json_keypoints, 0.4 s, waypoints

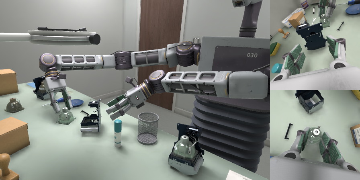R 547 -638 58, 13 59 -80, 98 -22 0, 42. L 475 -405 86, 58 -62 -53, -77 -63 -11, 80. Camera 982 40 397, -79 -52 -31, -56 83 3
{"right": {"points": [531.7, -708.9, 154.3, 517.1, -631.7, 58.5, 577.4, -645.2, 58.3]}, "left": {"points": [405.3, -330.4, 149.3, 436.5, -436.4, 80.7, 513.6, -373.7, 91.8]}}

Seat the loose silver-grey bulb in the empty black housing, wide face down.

{"right": {"points": [532.0, -707.5, 151.5, 537.4, -635.2, 55.3, 556.9, -639.6, 55.2]}, "left": {"points": [424.9, -352.3, 131.1, 456.0, -458.2, 62.4, 533.1, -395.5, 73.5]}}
